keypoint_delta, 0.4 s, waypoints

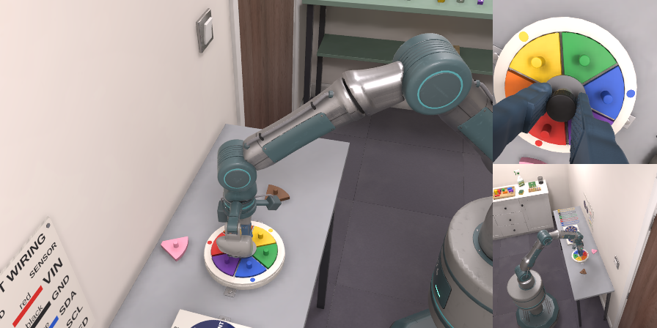R -46 864 715, 0 100 2, -11 1 -99, 28. Camera 910, -3 65 76, 100 4 0

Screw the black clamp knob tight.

R491499511511502455486500534
